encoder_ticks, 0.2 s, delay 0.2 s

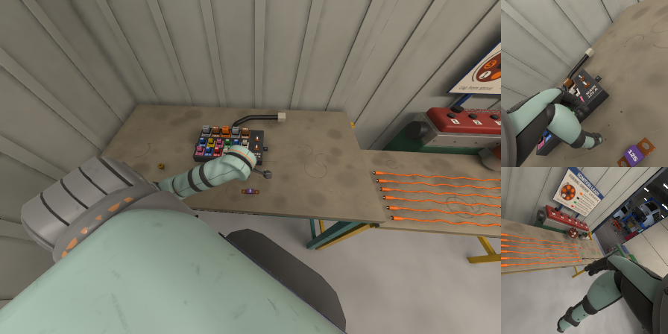R joints 37 136 -33 118 -91 60 -152, 355 -473 398, 0 0 -100, 91 -42 0, 81, tips 13 -10 103, 18 89 104, 3 90 105. L joints 4 35 -26 139 50 -139 120, 331 250 89, 1 0 -100, -84 -54 -1, 42, tips 13 -12 105, 17 -66 106, 3 -66 106. Torso joints 360. Base. Camera 64 40 600, 45 33 -83, 57 -82 -2
2465,3600,1671,3391,1017,2734,315,81,13,-10,103,18,89,104,3,90,105,2095,2441,1753,3629,2619,471,3410,42,13,-12,105,17,-66,106,3,-66,106,360,0,0,2048

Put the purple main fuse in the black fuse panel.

2466,3600,1671,3390,1018,2734,314,81,13,-10,103,18,89,104,3,90,105,2057,2420,1636,3629,2510,490,3459,32,13,-16,104,17,-63,105,3,-64,105,359,0,0,2048
